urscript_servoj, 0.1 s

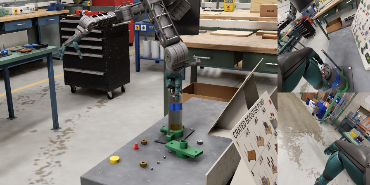R joints 67 44 -79 99 -138 67 -119, 612 -174 208, 0 0 -100, 100 0 0, 96, tips 15 -12 123, 21 106 124, 4 106 125, -13 107 122. L joints -47 138 -68 110 -139 -67 157, 84 557 187, 1 0 -100, -3 100 0, 35, tips 16 -13 125, 15 -79 126, 6 -46 63, -10 -43 56. Torso joints 388. Base. Camera 277 2028 663, -3 -95 -30, -100 4 -2
servoj([1.1747, 0.7742, -1.3834, 1.7288, -2.4168, 1.1638, -2.0763]) # right
rq_move(0) # right
set_thumb([0.015, -0.012, 0.123]) # right
set_index([0.021, 0.106, 0.124]) # right
set_middle([0.004, 0.106, 0.125]) # right
set_ring([-0.013, 0.107, 0.122]) # right
servoj([-0.8231, 2.4153, -1.1888, 1.9177, -2.4338, -1.1654, 2.7349]) # left
rq_move(163) # left
set_thumb([0.016, -0.013, 0.125]) # left
set_index([0.015, -0.079, 0.126]) # left
set_middle([0.006, -0.046, 0.063]) # left
set_ring([-0.010, -0.043, 0.056]) # left
set_torso([0.388])
set_base([0.000, 0.000, 0.0000])

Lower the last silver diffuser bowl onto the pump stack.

servoj([-0.8214, 2.4178, -1.1912, 1.9199, -2.4333, -1.1654, 2.7336]) # left
rq_move(199) # left
set_thumb([0.016, -0.014, 0.125]) # left
set_middle([0.006, -0.045, 0.063]) # left
set_ring([-0.010, -0.043, 0.055]) # left
